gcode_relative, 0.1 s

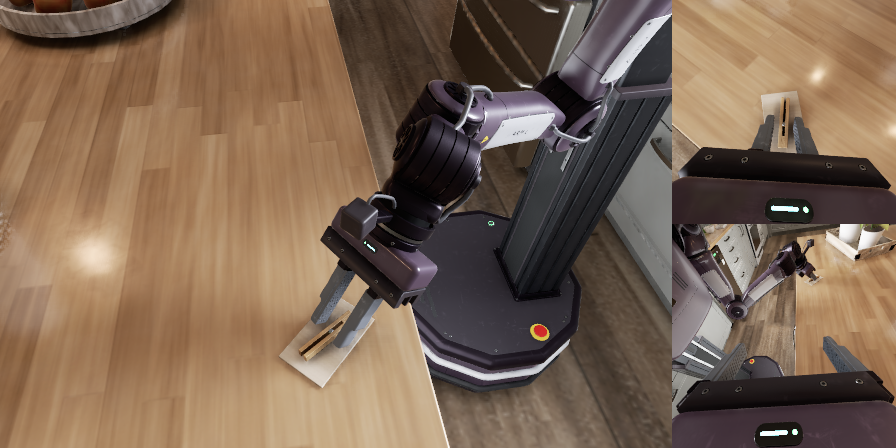R 392 -121 272, -13 82 -56, 99 12 -5, 110. L 489 463 22, 53 34 -78, 54 -84 0, 27. Camera 519 729 507, -8 -64 -76, -99 14 -1

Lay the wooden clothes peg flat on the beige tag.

T2 G91 G1 X0.0 Y0.0 Z0.0 A0.0 B0.0 C0.0 S32.3
